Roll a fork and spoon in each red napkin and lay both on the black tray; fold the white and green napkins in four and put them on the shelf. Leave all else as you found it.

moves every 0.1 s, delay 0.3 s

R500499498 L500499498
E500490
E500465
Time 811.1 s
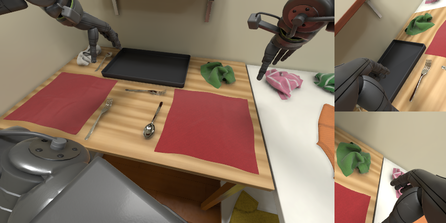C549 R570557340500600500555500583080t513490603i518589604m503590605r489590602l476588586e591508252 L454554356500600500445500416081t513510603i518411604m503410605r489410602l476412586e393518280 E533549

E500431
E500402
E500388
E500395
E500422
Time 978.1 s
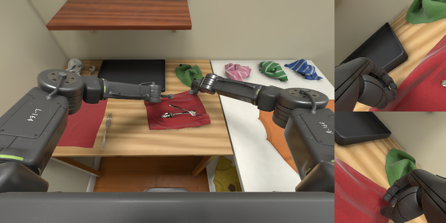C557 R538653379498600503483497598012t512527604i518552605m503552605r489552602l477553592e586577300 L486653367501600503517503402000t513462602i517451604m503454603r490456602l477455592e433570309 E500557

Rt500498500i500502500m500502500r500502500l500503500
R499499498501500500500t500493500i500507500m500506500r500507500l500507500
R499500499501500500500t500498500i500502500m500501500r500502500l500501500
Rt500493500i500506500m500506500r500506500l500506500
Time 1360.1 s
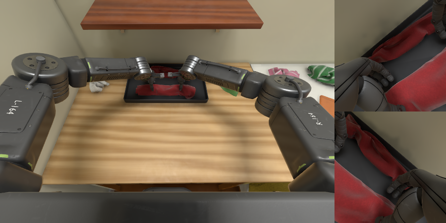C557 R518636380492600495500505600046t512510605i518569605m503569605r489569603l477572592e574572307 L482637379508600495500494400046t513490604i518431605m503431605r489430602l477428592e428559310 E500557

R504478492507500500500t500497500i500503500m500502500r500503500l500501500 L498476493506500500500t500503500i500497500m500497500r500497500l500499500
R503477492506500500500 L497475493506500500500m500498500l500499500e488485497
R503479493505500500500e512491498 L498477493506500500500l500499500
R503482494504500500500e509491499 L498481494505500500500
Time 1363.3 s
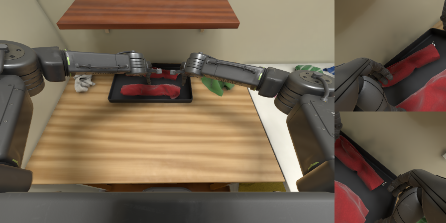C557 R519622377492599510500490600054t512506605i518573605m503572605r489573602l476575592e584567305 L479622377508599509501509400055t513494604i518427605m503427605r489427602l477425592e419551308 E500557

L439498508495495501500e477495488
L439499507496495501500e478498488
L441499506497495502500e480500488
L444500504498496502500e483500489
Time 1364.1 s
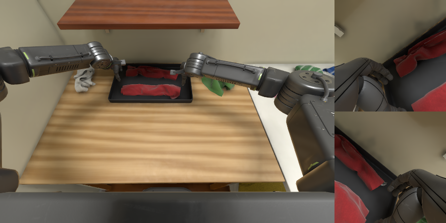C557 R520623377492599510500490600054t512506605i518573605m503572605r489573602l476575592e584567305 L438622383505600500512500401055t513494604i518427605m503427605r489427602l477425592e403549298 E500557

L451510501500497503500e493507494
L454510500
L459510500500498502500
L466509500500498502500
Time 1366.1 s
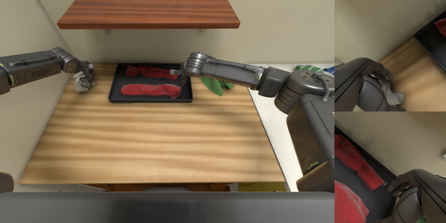C557 R520622377492599510500490600054t512506605i518573605m503572605r489573602l476575592e584567305 L405628384500600500517500402055t513494604i518427605m503427605r489427602l477425592e397553293 E500557

L491511504500518500500t500497500i500503500m500504500
L491512504501518500500t500493500i500504500m500503500r500503500l500502500
L493512503501515501500t499502500i500501500
L495512501501511501500m500502500
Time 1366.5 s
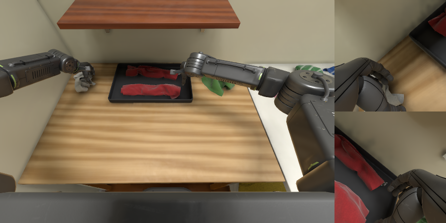C557 R520622377492599510500490600054t512506605i518573605m503572605r489573602l476575592e584567305 L403631385500600499501499400044t513487605i518432605m504429605r489430602l477430592e398559294 E500557

L498511500
L500510499500503500500t500502500
L501510498
L501510498
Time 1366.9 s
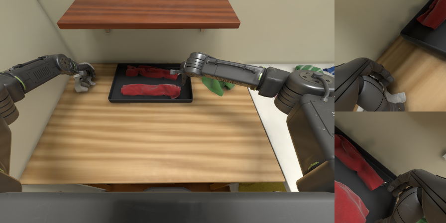C557 R520622377492599510500490600054t512506605i518573605m503572605r489573602l476575592e584567305 L400636387500600500485500401041t512487605i518434605m504432605r489433602l477431592e401566295 E500557

L501509498
L502508498
L501506498
L501504498
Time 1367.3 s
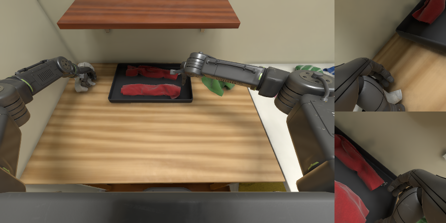C557 R520622377492599510500490600054t512506605i518573605m503572605r489573602l476575592e584567305 L400640387500600500483500401042t512488604i518434605m504433605r489433602l477431592e403568295 E500557

hold
hold
hold
L502499498
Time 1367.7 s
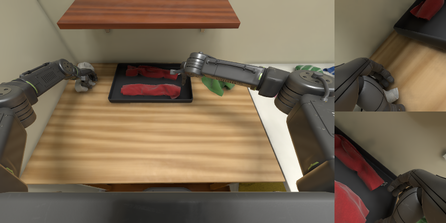C557 R520622377492599510500490600054t512506605i518573605m503572605r489573602l476575592e584567305 L400643387500600500483500401042t512488604i518434605m504433605r489433602l477431592e405571296 E500557

L502500498
L502502498
L501502498
L501502498
L501501498
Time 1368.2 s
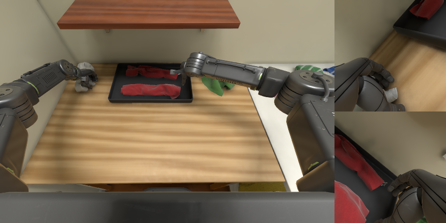C557 R520622377492599510500490600054t512506605i518573605m503572605r489573602l476575592e584567305 L400643387500600500483500401042t512488604i518434605m504434605r489433602l477431592e405571296 E500557

Li500499500
hold
hold
Lt500496500i500502500m500501500r500505500l500504500
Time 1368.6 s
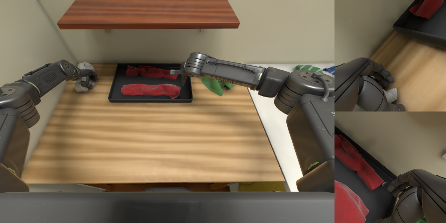C557 R520622377492599510500490600054t512506605i518573605m503572605r489573602l476575592e584567305 L400643387500600500483500401042t512488604i518434605m503434605r489433602l477431592e406572297 E500557

L501500498t501487498i500506499m500503499r500507500l500507500
Lt502479496i500510499m500505499
Lt502480496i500510499m500506499r500504500l500504500
Lt501485496i500510498m500506499r500504500l500504500
L500500497t499500501i500504500m500504501r500505500l500505500
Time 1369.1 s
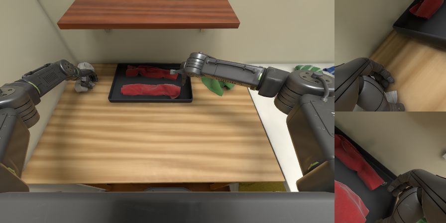C557 R520622377492599510500490600054t512506605i518573605m503572605r489573602l476575592e584567305 L400643387500600500483500401034t513482604i518437605m503435605r489438602l477436592e406571297 E500557

Lt499505502m500502501
Lt499510503i500496501m500499501r500500499l499500500
L501500497t499508502i500496501r500500499l499500500
Lt499508502m500501501r500498500l500498500
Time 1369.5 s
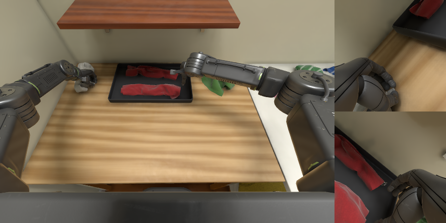C557 R520622377492599510500490600054t512506605i518573605m503572605r489573602l476575592e584567305 L400643387500600500483500401013t513469602i518446604m504441604r490443602l477442592e405571296 E500557

Lt500502501i500500501m500503501r500501500l500502500
L500501497i500501501m500504501
Lt501491498i500503499m500502499r500504500l500504500
L500501497t502480493i500510497m500504498r500504500l500504500
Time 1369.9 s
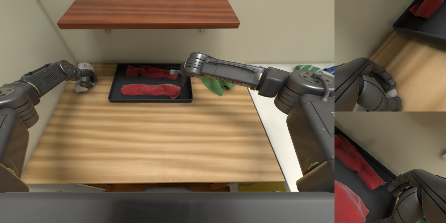C557 R520622377492599510500490600054t512506605i518573605m503572605r489573602l476575592e584567305 L400643387500600500483500401022t513476604i518443605m504441605r489443602l477441592e405571296 E500557

Lt503473489i499514495m500506497
Lt502481492i499511497r500502500
Lt501489495i500508498m500505499r500502500l500502500
Lt502491496r500503500l500502500
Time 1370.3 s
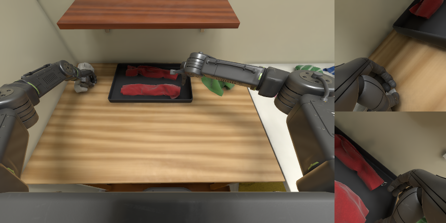C557 R520622377492599510500490600054t512506605i518573605m503572605r489573602l476575592e584567305 L400644387500600500483500401004t514464600i518449603m504445604r489446602l477445592e405571296 E500557

L501500498i500510497m500503500r500503500l500503500
Lt501494498i499508498r500503500l500503500
Lt501499501i499505499m500500501r500503500l500503500
Lt500503502i499503499
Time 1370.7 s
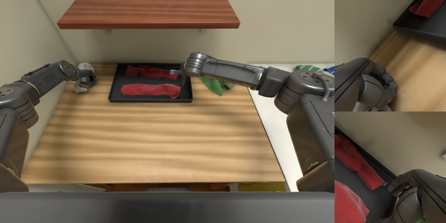C557 R520622377492599510500490600054t512506605i518573605m503572605r489573602l476575592e584567305 L400644387500600500483500401000t514456598i518452604m504451603r490450602l477448592e405572296 E500557

Lt501496499i499507498m500501501r500503500l500502500
L501501498t501496498i500506498l500502500
Lt502488494i500510497m500503499
L501501497t503485492i499512495m500505498
Lt503485492
Li499513495r500501500l500501500
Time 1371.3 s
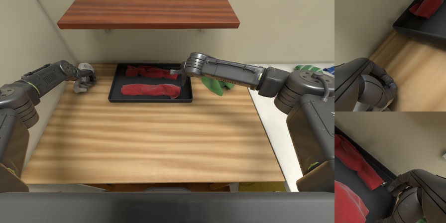C557 R520622377492599510500490600054t512506605i518573605m503572605r489573602l476575592e584567305 L400644387500600500483500401000t513458600i518452604m504452604r489454602l477452592e405572296 E500557

L500500497
Lt504486492l500501500
Lm501505498r500501500l500501500
L501501497i499514494r500501500l500501500
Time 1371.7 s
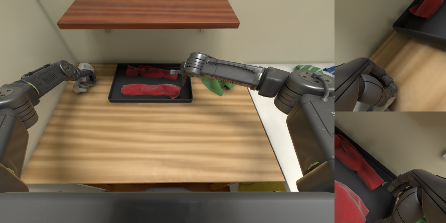C557 R520622377492599510500490600054t512506605i518573605m503572605r489573602l476575592e584567305 L400643387500600500483500401000t512455599i517452604m503453603r489454602l477453592e405571296 E500557

hold
Lm500505498r500501500
Lt503486492l500501500
L501499498500500500500t500510505i498499501m499499502r500502500l500503500
Lt500507505i498502501m500502501r500505500l500506500
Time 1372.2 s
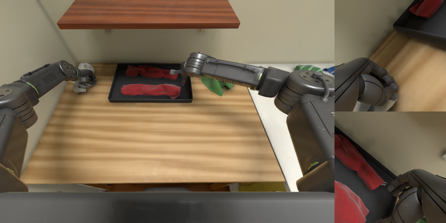C557 R520622377492599510500490600054t512506605i518573605m503572605r489573602l476575592e584567305 L400643387500600500483500401000t513455599i519454604m504453604r489456602l477454592e405571296 E500557

Li499502501m500503501
Lt501500502i500504500m500505500r500504500
Lt501497500i500506499m500505500
Li500506499m500506500
Li499507498m500506499
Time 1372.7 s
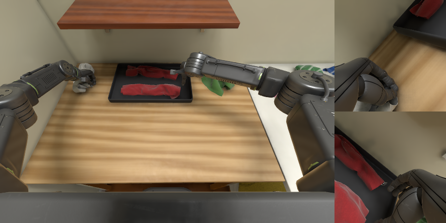C557 R520622377492599510500490600054t512506605i518573605m503572605r489573602l476575592e584567305 L400643387500600500483500401000t511462604i518454606m503454605r489460602l477459592e404571296 E500557

Lt502488496i499507497m501503498
Lt504477490i498513495m501506496
Lt506467483i497518492m501508495
hold
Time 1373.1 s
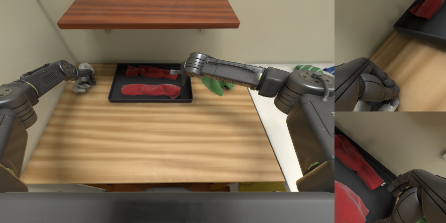C557 R520622377492599510500490600054t512506605i518573605m503572605r489573602l476575592e584567305 L400643387500600500483500401000t512463605i518457606m503458606r489462602l477460592e404571296 E500557

Lt505473485
L501500498
hold
Li497516492
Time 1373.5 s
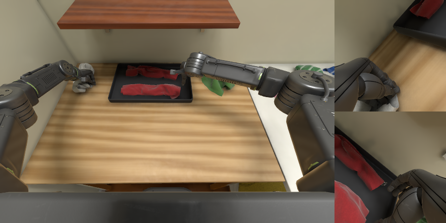C557 R520622377492599510500490600054t512506605i518573605m503572605r489573602l476575592e584567305 L400643387500600500483500401000t512455603i519458605m502459605r489462602l477460592e405571296 E500557

hold
L501500498500500501500
hold
hold
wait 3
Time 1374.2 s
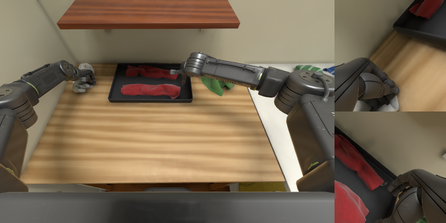C557 R520622377492599510500490600054t512506605i518573605m503572605r489573602l476575592e584567305 L400643387500600500483500401000t511454602i518458605m502460605r489462602l477460592e405571296 E500557

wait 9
L500497498500500501500t506477487
L500493498500500503500t504485492i499512495m502504498r500499500l500499500
L500488498500500504500t503504500i500500499m501498500r500493500l499494500
L500485498501501505500t502509502m501498500r500496500l501497499
L501485498501501504500t502515502i501496499m500494500r500491500l500492500
L500488498501500503500t501509503i500497501m500497501r500498500l500498500
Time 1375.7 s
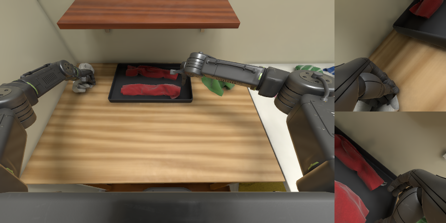C557 R520622377492599510500490600054t512506605i518573605m503572605r489573602l476575592e584567305 L400642387498600500483500401000t510454602i516457606m502459605r489461602l477459592e403569295 E500557

L500492497500500502500t501514503i500492500m500492501r500494500l499493500
L498495497t501512503i501495501m500495502r500499500l500498500
L497496496t500518502i501491500m500490501r500493500l500493500
L496496496t500513503i501497501m500495502r500499500l500499500
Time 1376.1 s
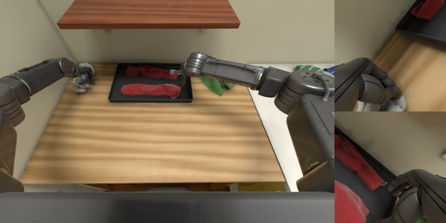C557 R520622377492599510500490600054t512506605i518573605m503572605r489573602l476575592e584567305 L399638387493600501483500401000t511456601i518456606m503458604r489454602l477453592e401566295 E500557

L495497495t500511500i500494500m500493500r500495500l500495500
L496497495t500504500i499498500m500497500r500498500l500498500
L497498496t500508500i499492499m500492500r500492500l500492500
L498499497t500508501i499492500m500492501r500492500l500492500
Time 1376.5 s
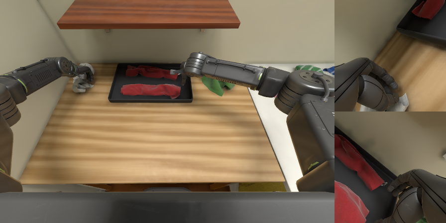C557 R520622377492599510500490600054t512506605i518573605m503572605r489573602l476575592e584567305 L398637386493600501483499402008t512470604i519449606m503451605r489449602l477448592e400565294 E500557

L499500497t501506501i500494499m501494500
L500502497
L501505498
L501508498
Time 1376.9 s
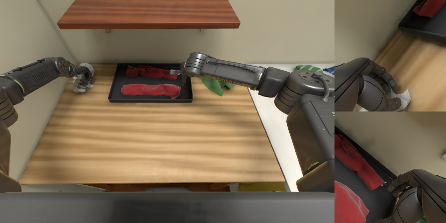C557 R520622377492599510500490600054t512506605i518573605m503572605r489573602l476575592e584567305 L397637385493600501483499402022t512478604i518443606m503443605r489443602l477441592e399565293 E500557

L501510499
L502510498
L502508498
L501506498
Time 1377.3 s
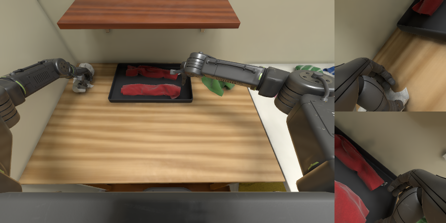C557 R520622377492599510500490600054t512506605i518573605m503572605r489573602l476575592e584567305 L396639385493600501483499402028t513481605i518440605m504441605r489440602l477438592e399566293 E500557

L501504498
hold
hold
hold
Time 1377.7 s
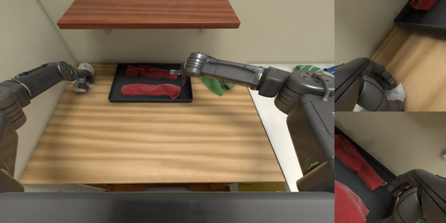C557 R520622377492599510500490600054t512506605i518573605m503572605r489573602l476575592e584567305 L396642385493600501483499402028t513481605i518440605m504441605r489440602l477438592e401569294 E500557

L502499499
L502500499m499499500
L503501499
hold
Li499500501
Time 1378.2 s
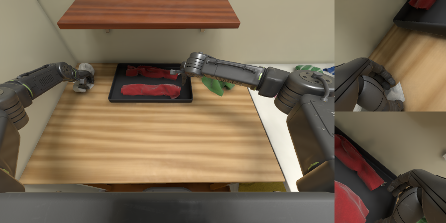C557 R520622377492599510500490600054t512506605i518573605m503572605r489573602l476575592e584567305 L396643385493600501483500402028t513481605i518441605m504441605r489440602l477438592e402570294 E500557

hold
Lr501500500
Li500499501
L500501498i501498500
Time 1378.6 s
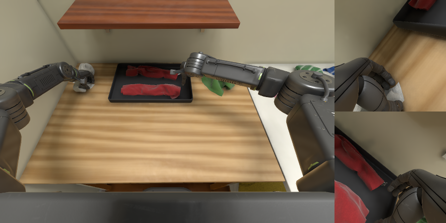C557 R520622377492599510500490600054t512506605i518573605m503572605r489573602l476575592e584567305 L397643386493600501483500402028t512481605i517441605m503440605r489440602l477438592e402570295 E500557

hold
Li501497500r499500500
Lm501500500
Lt500496499i500501500m501501500r499504500l500504500
Lt501488497i500505499m500503499r500506500l500506500
L501501499t502480495i500509498m500505499l500505500
Lt502482495i500510498m500505499
Lt502482493i499512497m500506499r500502500l500502500
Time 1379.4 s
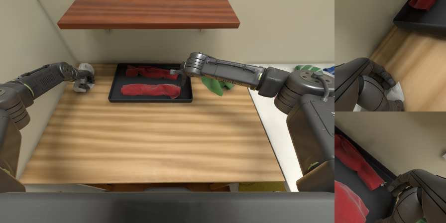C557 R520622377492599510500490600054t512506605i518573605m503572605r489573602l476575592e584567305 L397643386493600501483500402026t513479604i518442605m504441605r489442602l477440592e402570295 E500557

L500500498t500491496i499507498m500505499r500503500l500503500
L500500499t500493497i500506498m500505499r500504500l500504500
L500501500t500498500i500504499m500503500r500504500l500504500
L501501501t501492497i500508498m500504500l500503500
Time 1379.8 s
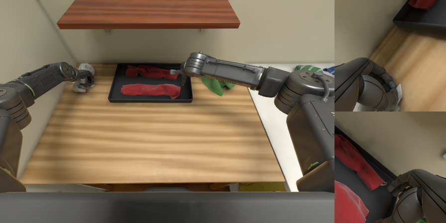C557 R520622377492599510500490600054t512506605i518573605m503572605r489573602l476575592e584567305 L397644386493600501483500402000t515459598i517452603m503447604r489447602l477445592e402570295 E500557

L501501501t501490496i500509498r500503500l500503500
L501501501t502488494i500510497m500504499l500503500
L501501501t503487494m500504499r500503500l500503500
L501501501i499510496m500504499r500503500l500503500
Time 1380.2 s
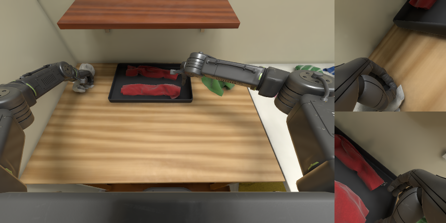C557 R520622377492599510500490600054t512506605i518573605m503572605r489573602l476575592e584567305 L396644387493600501482500402000t513459599i517453603m503452603r489451602l477449592e404571296 E500557

L501501501t503487493
L501501501t503487493i498510496m501504499r500502500l500502500
L501501501t504486493i498510496
Lt503491496i499507497m500502499r500501500l500501500
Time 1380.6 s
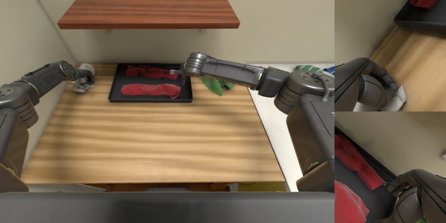C557 R520622377492599510500490600054t512506605i518573605m503572605r489573602l476575592e584567305 L396644387493600501483500402000t512457599i519455603m503454603r489454602l477453592e406572297 E500557

Lt501507505i500499502m500501502r500504500l500505500
L501501499m500502502r500505500l500505500
L501501499t501505504i500500502m500503501r500505500l500505500
Lt501499502i500502501m500504501
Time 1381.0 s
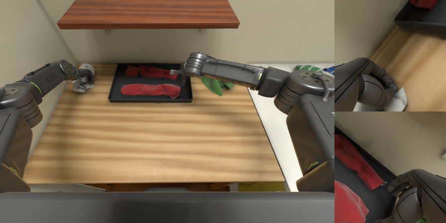C557 R520622377492599510500490600054t512506605i518573605m503572605r489573602l476575592e584567305 L396644388493600501483500402000t512457600i518455603m504454604r489456602l477454592e407572298 E500557

Li500503500m500505500
L501502498t501496500i500504499m500505500
L501501498t501494499i500504499m500501499
Lt503483494i499508497m500503498
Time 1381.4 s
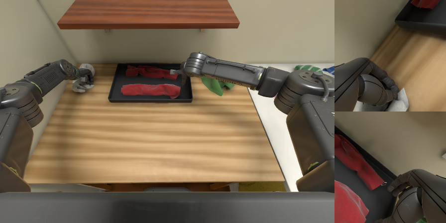C557 R520622377492599510500490600054t512506605i518573605m503572605r489573602l476575592e584567306 L396643389493600501483500402000t512463605i518457606m503458606r489461602l477460592e407572298 E500557

Lt504472487i498514494m501506496
Lt505467483i497517492m501509495
hold
Lt506471484
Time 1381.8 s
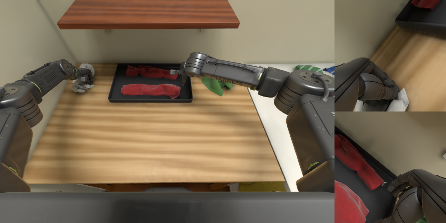C557 R520622377492599510500490600054t512506605i518573605m503572605r489573602l476575592e584567305 L396643388493600501483500402000t512461605i518457606m503459605r489462602l477460592e407572298 E500557

hold
Li497516492
hold
hold
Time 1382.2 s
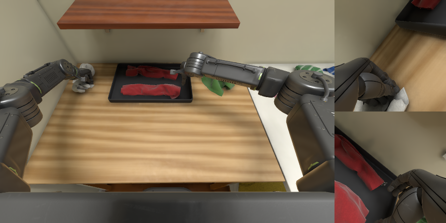C557 R520622377492599510500490600054t512506605i518573605m503572605r489573602l476575592e584567305 L396643388493600501483500402000t512457604i518458605m504459605r489462602l477460592e407572297 E500557

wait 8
L500498497500498499500t505473485m500509495
L500494497500497497500t504482491i498511495m500506497r500499500l500499500
L500489497500496496500t502501499i499500499m500498499r500493500l499494500
L500485497500495495500t501506501i501500500m500499500r500495500l500498499
L501485496501496496500t502512501i501494500m500494500r500493500l500491500
L501487496501496496500t501508501i500500499m500498500r500497500l500496500
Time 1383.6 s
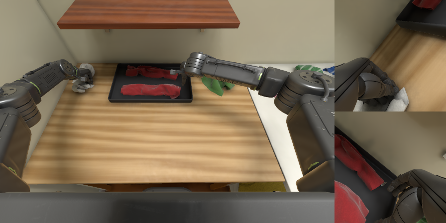C557 R520622377492599510500490600054t512506605i518573605m503572605r489573602l476575592e584567305 L396642388495600501485500401000t511458604i516458605m504458606r489461602l477459592e405571296 E500557

L501491495t501512501i500494500m499493500r500493500l500494500
L500494494500499499500t500504501i500499500m500498500r500498500l500498500
L500495492t500507500i500494500m500493500r500493500l500494500
L499495490t500502500i500498500m500498500r500498500l500497500
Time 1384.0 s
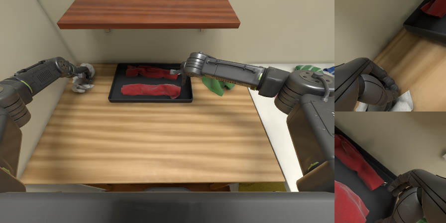C557 R520622377492599510500490600054t512506605i518573605m503572605r489573602l476575592e584567305 L396638387500600501490501401000t512466604i518454605m504454606r489454602l477452592e401568294 E500557

L498496489t500507500i500493500m500493500r500493500l500493500
L499497489t500502500i500498500m500499500r500498500l500498500
L500498491t500507500i500494500m500494500r500494500l500493500
L500498493i500495500m500495500r500495500
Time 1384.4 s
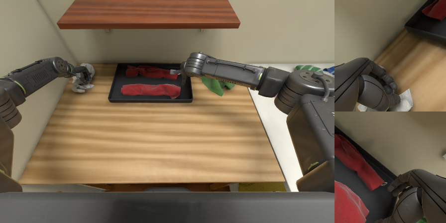C557 R520622377492599510500490600054t512506605i518573605m503572605r489573602l476575592e584567305 L396637385500600501490501400011t512472605i518449605m504449605r489448602l477447592e398566292 E500557

L500500495
L501502497
L501506498
L502508498
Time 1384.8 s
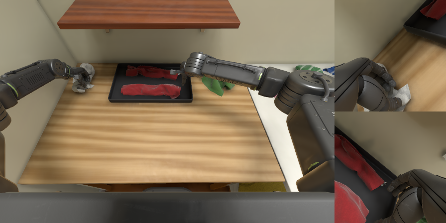C557 R520622377492599510500490600054t512506605i518573605m503572605r489573602l476575592e584567305 L395637383500600501490501400022t512478605i518443605m504443605r489443602l477441592e396565290 E500557

L501510498
L501511499
L501510499
L501507499
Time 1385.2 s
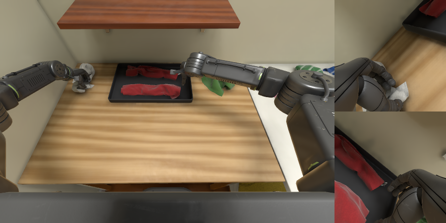C557 R520622377492599510500490600054t512506605i518573605m503572605r489573602l476575592e584567305 L395639382500600501490501400026t512480605i518441605m504441605r489441602l477440592e396567290 E500557

L502503498
L502501498
hold
hold
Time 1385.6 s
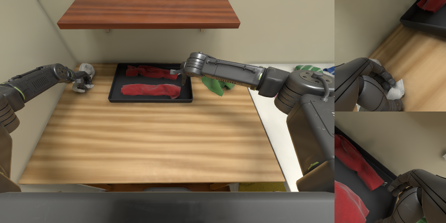C557 R520622377492599510500490600054t512506605i518573605m503572605r489573602l476575592e584567305 L395642382500600501490501401026t512480605i518441605m504441605r489441602l477440592e398569291 E500557

L501500499
L501502499
hold
hold
hold
